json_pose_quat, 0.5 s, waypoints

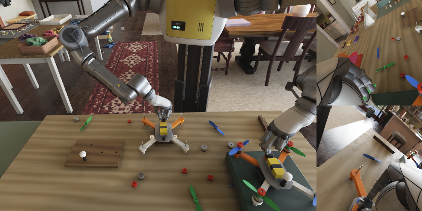R 336 -46 906, 2 1 -100, -34 94 0, 6, tips 16 36 134, 17 67 135, 7 49 68, -12 47 60. L 495 396 1039, 1 0 -100, -77 64 -1, 31, tips 15 -27 134, 25 -74 135, 7 -74 135, -11 -44 71. Base. Camera 1029 220 1532, -74 -31 -59, -37 93 -3
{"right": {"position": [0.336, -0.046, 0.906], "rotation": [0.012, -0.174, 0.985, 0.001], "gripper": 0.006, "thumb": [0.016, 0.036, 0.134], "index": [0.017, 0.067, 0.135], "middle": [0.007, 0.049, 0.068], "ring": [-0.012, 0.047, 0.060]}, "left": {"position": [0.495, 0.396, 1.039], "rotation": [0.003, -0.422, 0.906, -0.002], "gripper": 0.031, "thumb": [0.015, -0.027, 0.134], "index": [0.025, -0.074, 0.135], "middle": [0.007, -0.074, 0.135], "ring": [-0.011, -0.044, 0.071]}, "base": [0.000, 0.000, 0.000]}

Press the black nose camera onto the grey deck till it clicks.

{"right": {"position": [0.335, -0.048, 0.898], "gripper": 0.000, "thumb": [0.021, 0.074, 0.115], "index": [0.025, 0.029, 0.114], "ring": [-0.012, 0.046, 0.060]}, "left": {"position": [0.496, 0.396, 1.039], "rotation": [0.002, -0.420, 0.908, -0.002], "thumb": [0.014, -0.027, 0.134], "index": [0.025, -0.073, 0.135], "middle": [0.007, -0.075, 0.135], "ring": [-0.011, -0.044, 0.070]}}
